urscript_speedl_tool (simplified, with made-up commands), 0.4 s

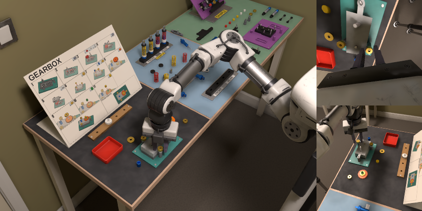R 6 893 696, 0 100 1, 98 0 -21, 26. Camera 952, 0 70 71, 100 0 0

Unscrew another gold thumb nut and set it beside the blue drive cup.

speedl(in_tool([0.000, 0.000, 0.000, 0.00, 0.00, 0.00]), a=5)
rq_move(233)
